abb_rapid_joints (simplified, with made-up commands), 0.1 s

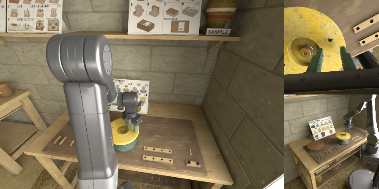R joints 31 26 104 1 50 33, 360 -252 163, 1 1 -100, -90 -43 -1, 36. Torso joints 468. Base. Camera -93 -47 730, 72 -44 -54, -52 -85 0
MoveAbsJ [30.7,25.8,104.3,0.7,49.7,33.2], v10, fine, tool0;
g_MoveTo 35.9;
Set_torso [467.7];
Set_base [0.0,0.0,0.0];

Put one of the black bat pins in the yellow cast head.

MoveAbsJ [38.3,25.0,105.9,0.1,48.9,22.5], v400, fine, tool0;
g_MoveTo 32.9;
Set_base [-0.1,0.0,0.0];
